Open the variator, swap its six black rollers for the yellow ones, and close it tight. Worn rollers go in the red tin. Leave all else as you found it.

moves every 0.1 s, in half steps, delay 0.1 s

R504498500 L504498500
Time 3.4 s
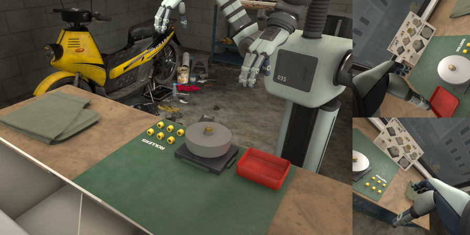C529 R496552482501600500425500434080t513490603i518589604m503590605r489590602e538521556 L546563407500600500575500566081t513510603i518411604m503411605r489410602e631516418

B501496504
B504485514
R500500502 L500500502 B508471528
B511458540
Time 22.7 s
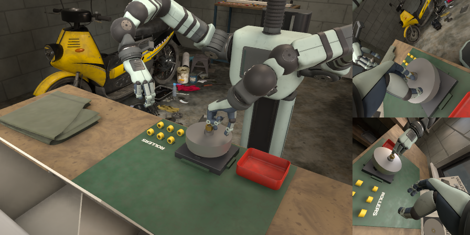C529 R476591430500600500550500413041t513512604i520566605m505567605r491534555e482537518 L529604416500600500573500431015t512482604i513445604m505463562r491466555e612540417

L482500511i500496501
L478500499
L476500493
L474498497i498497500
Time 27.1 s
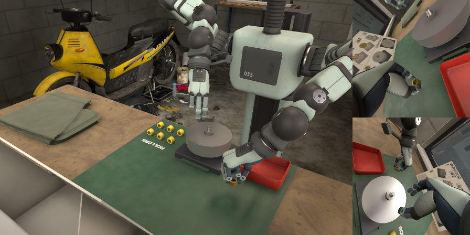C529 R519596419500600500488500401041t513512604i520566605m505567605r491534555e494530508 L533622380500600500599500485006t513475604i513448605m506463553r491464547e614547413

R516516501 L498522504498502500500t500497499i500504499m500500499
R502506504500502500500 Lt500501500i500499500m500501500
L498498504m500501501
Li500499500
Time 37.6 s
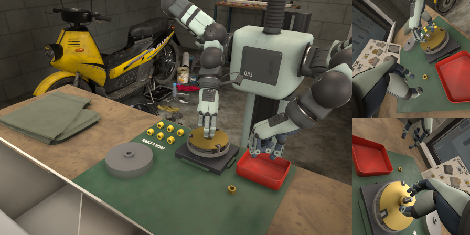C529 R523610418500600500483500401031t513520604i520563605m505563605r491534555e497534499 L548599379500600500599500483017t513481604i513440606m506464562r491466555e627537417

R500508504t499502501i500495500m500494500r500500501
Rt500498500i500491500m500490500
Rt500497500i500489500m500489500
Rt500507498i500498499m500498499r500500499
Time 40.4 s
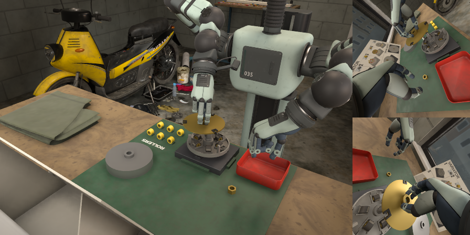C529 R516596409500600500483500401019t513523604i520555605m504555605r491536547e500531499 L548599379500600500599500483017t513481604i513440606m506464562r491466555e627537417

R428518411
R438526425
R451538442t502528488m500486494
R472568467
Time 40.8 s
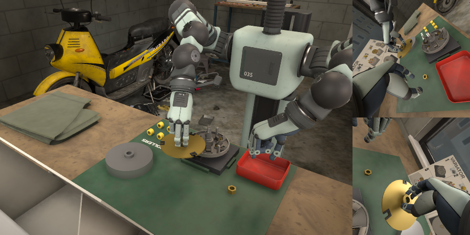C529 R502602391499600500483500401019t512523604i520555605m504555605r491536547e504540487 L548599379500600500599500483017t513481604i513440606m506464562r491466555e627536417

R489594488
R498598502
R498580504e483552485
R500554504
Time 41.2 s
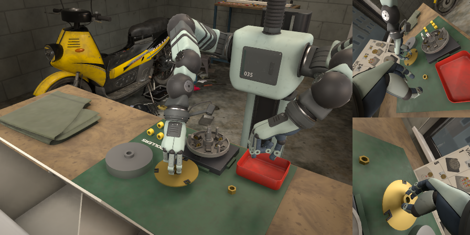C529 R500621388499600500483500401019t511523604i520555605m504556605r491536547e503551481 L548599379500600500599500483017t513481604i513440606m506464562r491466555e627536417

R500534504t502521493i498489497m501489496
R500514504t501507498i499496499m500496499
R500502504500502500500t500499500i500501500m499500500
Rm499500500
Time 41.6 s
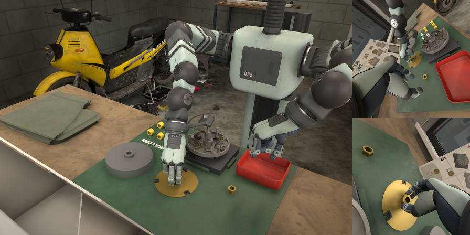C529 R500627388499600499483499401020t511522604i520555605m504556605r491536547e501556480 L548599379500600500599500483017t513481604i513440606m506464562r491466555e627536417

Ri500501500m500501500
Rt500500499i500501500
R500496504500498500500t500498500i500503500m500503500 L498498504
R500480504t501493500i500507500m500507499r500499502 L494488510
R500460504500498500500t501490500i500510500m501510499r500499504 L487478521500498500500t500499500i500502500
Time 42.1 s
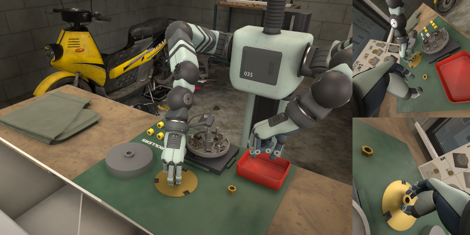C529 R500627388499600499483499401025t511520604i520557605m504558606r491536547e501556480 L548599379500600500599500483017t513481604i513440606m506464562r491466555e627536417

R497432512500490500500t501493500i500507500m501507499r500499504 L468480548500486500500t500494499i500507498
R491412524500476500500m501503500r500499505 L447488573498470500500t500499500i500502500
R469420560500462498500r500499504 L432494593496448498500
R448440593502452498500r500499504 L425494602496430498500
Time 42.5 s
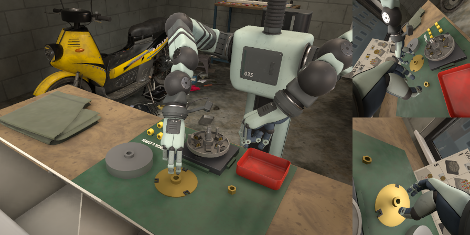C529 R499614390499600499491499400041t512512604i520566605m505567605r491534551e500549484 L542596387500600500600500494011t513478604i513444605m506464562r491466555e627532420

R435460613502448500500 L421496606496422498500
R434468617500446500500 L421496604496422498500
R437474613500448498500 L425498600496422498500
R443476605502452498500 L430502593496424498500
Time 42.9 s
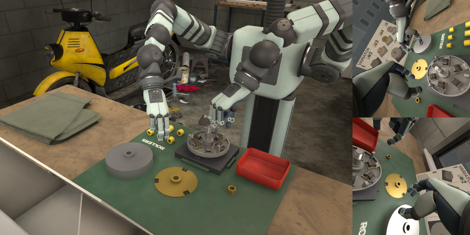C529 R487604411499600499527499404042t512512604i520566605m505566605r491533555e487541504 L526596408503600497589499545014t513480604i513442606m506464562r491466555e613523432

R458482582502468500500 L447522573496438500500
R473488555502484500500e484502535 L466542548496454500500
R489494527502494500500 L487550521500474500500
L500546506e470526493
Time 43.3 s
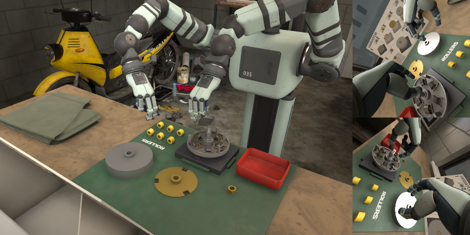C529 R477600428499600499550499413042t512512604i520566605m505566605r491533555e481540517 L514600424505600496561500580014t513480604i513442606m506464562r491466555e589523448

L506528498e487518487
hold
R502498504
hold
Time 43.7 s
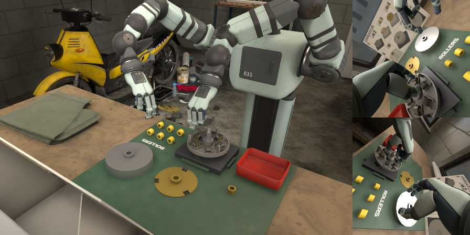C529 R476600429500600499550500414042t512512604i520566605m505566605r491533555e481540518 L514607424505600497557500582014t513480604i513442606m506464562r491466555e586526448

hold
hold
R504500498 L504498498
R506498498 L506500496
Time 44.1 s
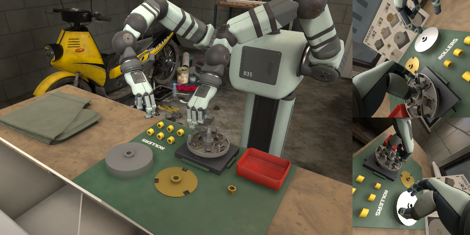C529 R476600429500600499550500413042t512512604i520566605m505566605r491533555e481540518 L514607425506600496557500582014t513480604i513442606m506464562r491466555e586526448

hold
R504498500
L502498502
hold
Ri499501501
Rt500496501i498506501m500493498
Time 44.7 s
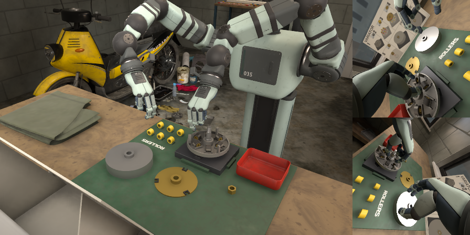C529 R476600429500600499550500413042t512512604i520566605m505566605r491533555e481540517 L514607424506600497557500582014t513480604i513442606m506464562r491466555e586526447

Rt500489501i496513501m499482487
Rt501482500i495518499m500474471
Rt501482499i495517498m501477462
Rt501487498i496510497m501488474
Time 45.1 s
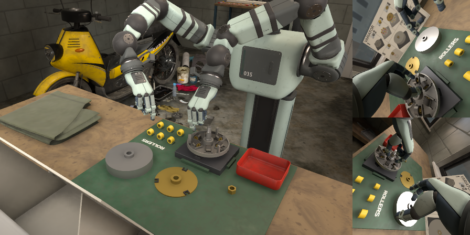C529 R476600429500600499550500413051t512499605i516582606m504544585r491533555e481540517 L514607424506600497557500582014t513480604i513442606m506464562r491466555e586526447

hold
Rm500499495
Rm500500496
Ri500501500
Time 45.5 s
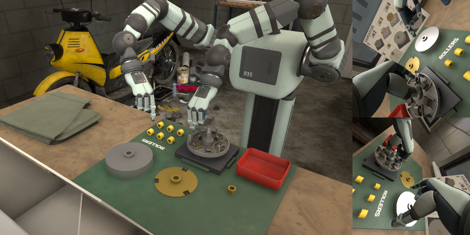C529 R476600429500600499550500413060t513490603i513588603m505537565r491533555e481540517 L514607424505600497557500582014t513480604i513442606m506464562r491466555e586526447

hold
hold
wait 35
Rt500505502i500494502 L506516502498500500500
R502498502500502500500t500510501i500489502 L508534502t500499500i500503500
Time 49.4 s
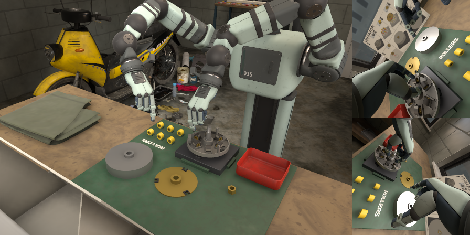C529 R476600429500600499550500413060t513490603i513589603m505537563r491533555e481540517 L514607424505600496557500582014t513480604i513442606m506464562r491466555e586526447

Rt500513501i500487501 L506540502t500496500i500506500
Rt500513500i500487500 L504532500t500492500
R504498500t500511500i500489500 L504520500t500496500i500506500
Rt500511500i500489500 Lt500496500i500505500
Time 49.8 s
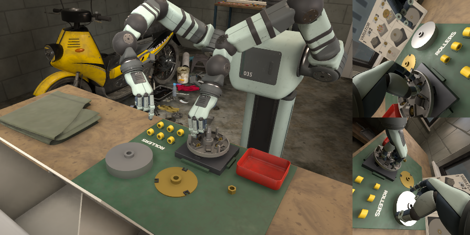C529 R476600429500600500549500413039t513504604i513574605m505537563r491533555e481540518 L515615424506600496557500582007t513475604i513447606m506464562r491466555e584528446

Rt500511500i500489500
Rt500511500 Lt500495499i501506498
Lt501489496i502512495m500500498r500500498
R502500500500498500500t500502500i500496500 L502498500500498500500t502485494i503516493m500500497
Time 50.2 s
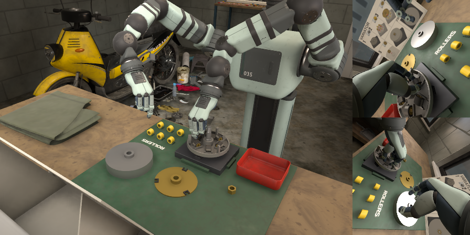C529 R476600429500600499549500413021t513516605i513562605m505537563r491533555e481540518 L515615424506600496557500582005t513474604i513450606m506464562r491466555e583529446

Rt500502500 L504494502r500500497
R504500504500502500500t500503499i500496499m500500499 L504488502t502485495m500500497
R507506514500514502500t499500500i499500500 L504474502m500500497r500500498
R509514526500532502500t500502500i500498500 L504454500r500500498
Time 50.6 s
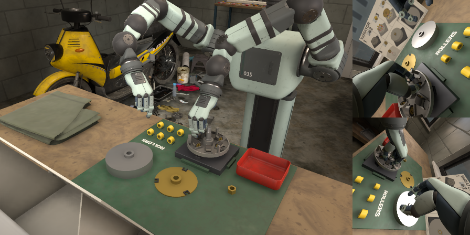C529 R476601429500600500549500413015t513519604i513559605m505537562r491533555e481540518 L515614424506600496557500582003t513473604i513451605m506463559r491466552e583528446

R510524536500552500500t500507499i500493499m500500499r500501499 L508428498500500502500
R510526540498568500500t500501500i500500501m500500501r500501500 L516416493t501485495m500500497r500500498
R510528540500576500500t500499500i500502500m500500501 L543432474502500502500
R510530538500578500500r500500501 L574460452502500504500r500499498
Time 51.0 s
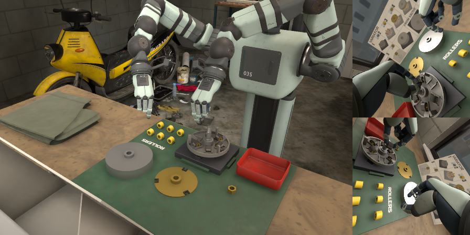C529 R478606436500600499510500401011t513523604i513556605m505537562r491534555e478540528 L517599423505600496557501582003t513473604i513451605m506463556r491466550e589523448

R510532534500580502500 L599486435504500504500m500499498r500499498
R507534530500576502500 L607498429504500504500e601496441
R505534520498562502500 L605506433502500504500e601506443
R502534510498544500500 L595514439502500504500r500499499
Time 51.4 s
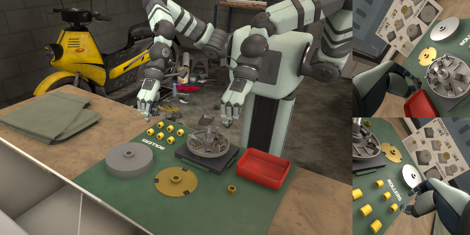C529 R479613443500600500456500410015t513520604i513559605m505537562r491534556e479538529 L536596409502600498557500582004t513473604i513451605m506462553r491465548e609518439

R500520504500524500500 L566540459
R500506502 L535566478502500502500
L514570495
L504554500
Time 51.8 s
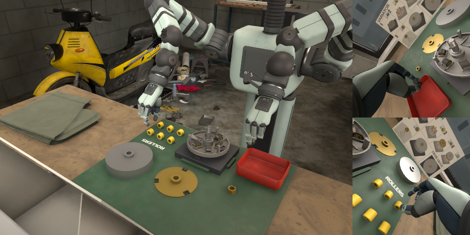C529 R479617444500600500443500418015t513520604i513559605m505537562r491534556e481537524 L548606401500600500557500582004t512473604i513451605m506462553r491464547e622522430

L502528502
hold
hold
hold
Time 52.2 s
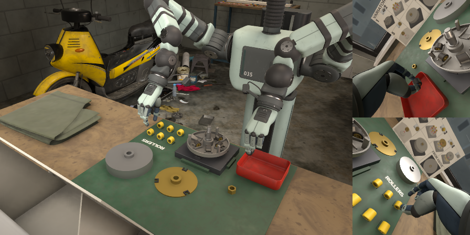C529 R479617444500600500443500418015t513520604i513559605m505537562r491534556e481537524 L548612401500600500557500582004t512473604i513451605m506462553r491464547e620525428

hold
L500498502
R500500502 L498498504
hold
Lt503485495
